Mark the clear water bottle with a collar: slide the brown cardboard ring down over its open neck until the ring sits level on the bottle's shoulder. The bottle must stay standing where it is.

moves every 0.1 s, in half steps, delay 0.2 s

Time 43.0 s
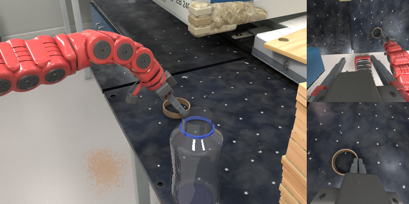C533 R515642450551584519535500406003e437577411 L476568489500600500541500409080e429502472

R498482500
R498462502502502500500
R497428505502506500500
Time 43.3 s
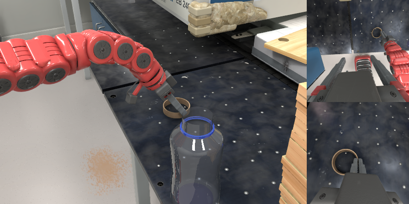C533 R515642450551584519535500406003e438577411 L476568489500600500541500409080e429502472

R498398509502510500500
R496374511500512500500
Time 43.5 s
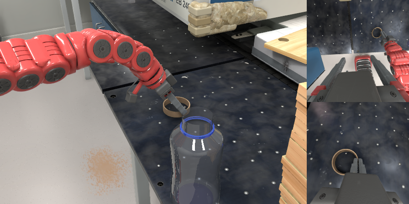C533 R515640451551584519535500406003e437576411 L476568489500600500541500409080e429502472

R500354512500514500500e505422527
R502346508500514500500e515412524
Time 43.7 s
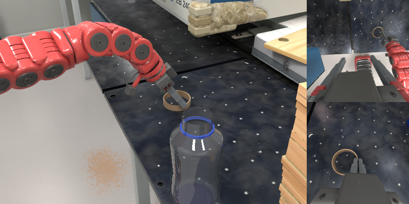C533 R515636451551584519534501406003e436574413 L476568489500600500541500409080e429502472

R506340499500514500500e525402513
R513342481500514500500e529404502
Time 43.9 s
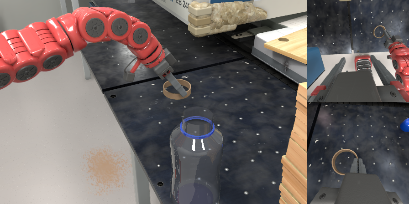C533 R515624452552584517530501405003e435569415 L476568489500600500541500409080e429502472

R516350458500514500500
R523368428500514500500
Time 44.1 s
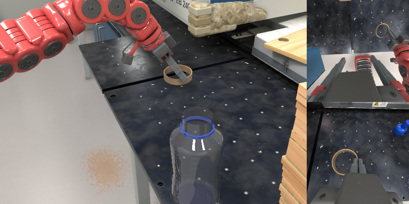C533 R515612452553584516526501404003e436562417 L476568489500600500541500409080e429502472

R527386401502514500500
R528414374500514502500
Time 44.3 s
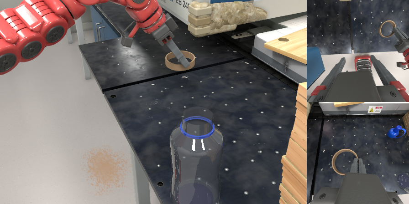C533 R517601450553584514523501403003e438555417 L476568489500600500541500409080e429502472

R525436358500514502500
R521454347500516500500
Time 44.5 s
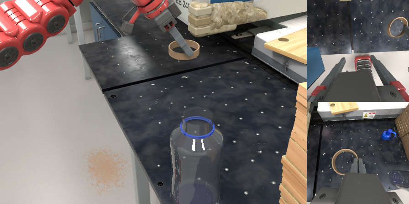C533 R519591444554584512519502402003e440551414 L476568489500600500541500409080e429502472

R514470342500516500500
R505480338500516500500
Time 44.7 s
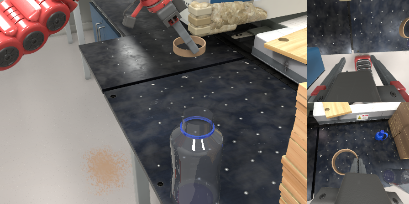C533 R521585434554584511516503401003e442548410 L476568489500600500541500409080e429502472

R498488337500514500500
R493492338500514500500
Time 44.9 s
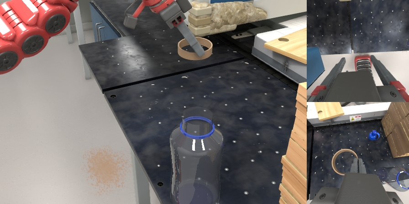C533 R523583422554584509512503401003e442548406 L476568489500600500541500409080e429502472

R486496338500514502500
R478502337500516502500e501508433
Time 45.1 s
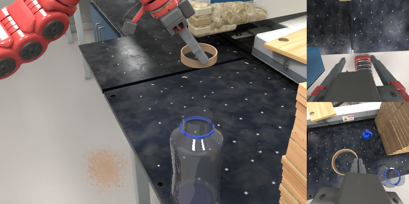C533 R523582410555583507508504400003e443549402 L476568489500600500541500409080e429502472

R473504340500516500500e495504436
R466506350500514500500
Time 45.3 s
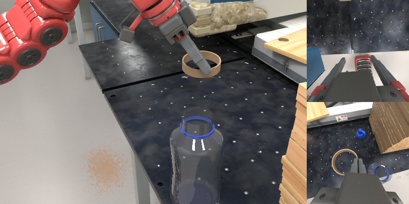C533 R522582397555584506505504400003e444551397 L476568489500600500541500409080e429502472

R465506364500514500500
R468504390
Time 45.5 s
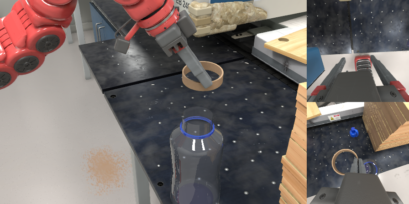C533 R521582385555584504500505400003e443551392 L476568489500600500541500409080e429502472

R472506420498508502500
R482502451
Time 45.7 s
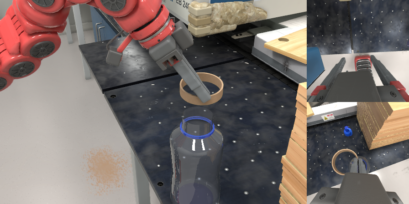C533 R519582374555583502497505400003e442552388 L476568489500600500541500409080e429502472

hold
hold
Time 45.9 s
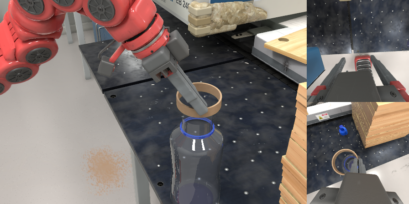C533 R516583367555584501495505400003e442553385 L476568489500600500541500409080e429502472

hold
hold
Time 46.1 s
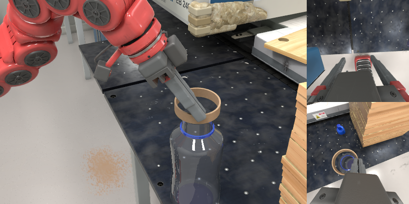C533 R516583364554584500494504400003e443553383 L476568489500600500541500409080e429502472

R496498501
R496500501
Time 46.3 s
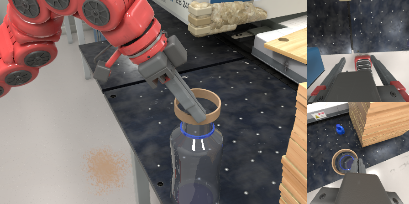C533 R516583363554584500493504400003e443553383 L476568489500600500541500409080e429502472

R496508501502500500500
R498518500504500499500
R498528500
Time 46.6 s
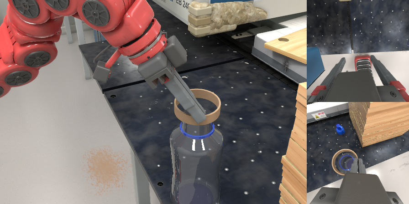C533 R515584363554584500493504400003e443553383 L476568489500600500541500409080e429502472

R498536500
R498540500
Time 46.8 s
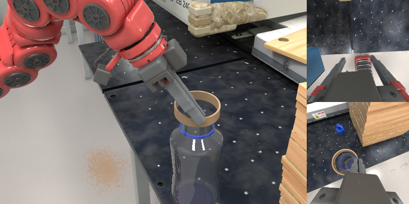C533 R516585363554584501493505400003e442554383 L476568489500600500541500409080e429502472

R496542503
R496540503
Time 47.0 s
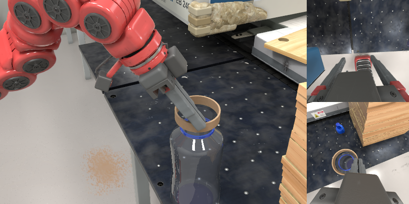C533 R516587363554584501493506400003e442556383 L476568489500600500541500409080e429502472

R496536501
R496526501
